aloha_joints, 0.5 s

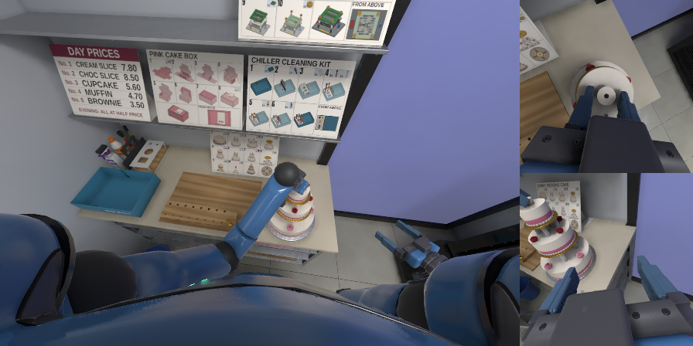R joints 78 -1 107 70 -111 -80, 332 -464 292, 81 42 -41, 46 -89 0, 94. L joints -41 18 111 0 -99 0, 481 -129 332, 38 -33 -86, -65 -76 0, 40. Torso joints 845. Base. Camera 103 5 940, 58 4 -82, 7 -100 0
[-0.712, 0.308, 1.941, -0.004, -1.722, 0.001, 0.42, 1.369, -0.009, 1.873, 1.225, -1.930, -1.404, 1.00, 0.845, 0.000, 0.000, 0.000]

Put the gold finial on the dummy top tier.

[-0.667, 0.282, 2.095, -0.003, -1.847, 0.000, 0.42, 1.370, -0.012, 1.879, 1.227, -1.931, -1.403, 1.00, 0.845, 0.000, 0.000, 0.000]
